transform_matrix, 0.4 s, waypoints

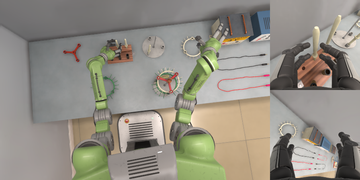R 562 -417 397, 66 -42 -62, 34 -57 75, 126, tips 18 -74 147, 18 74 147, -18 74 147, -18 -74 147. L 681 94 121, 63 -53 -56, -64 -77 0, 25, tips 18 20 147, 18 -21 147, -18 -20 147, -18 21 146. Base. Camera 235 -2 1345, 11 1 -99, -11 -99 -2
right matrix: 0.666 0.340 0.664 0.562 0.708 -0.570 -0.418 -0.417 0.236 0.748 -0.620 0.397; gripper: 0.126; thumb: 0.018 -0.074 0.147; index: 0.018 0.074 0.147; middle: -0.018 0.074 0.147; ring: -0.018 -0.074 0.147
left matrix: 0.430 -0.642 0.635 0.681 -0.360 -0.767 -0.532 0.094 0.828 0.000 -0.561 0.121; gripper: 0.025; thumb: 0.018 0.020 0.147; index: 0.018 -0.021 0.147; middle: -0.018 -0.020 0.147; ring: -0.018 0.021 0.146
base: 0.000 0.000 0.000

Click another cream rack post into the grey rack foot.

right matrix: 0.666 0.339 0.665 0.562 0.708 -0.570 -0.418 -0.417 0.237 0.749 -0.619 0.397
left matrix: 0.430 -0.641 0.636 0.688 -0.360 -0.767 -0.531 0.087 0.828 -0.001 -0.561 0.114; middle: -0.018 -0.021 0.147; ring: -0.018 0.021 0.147
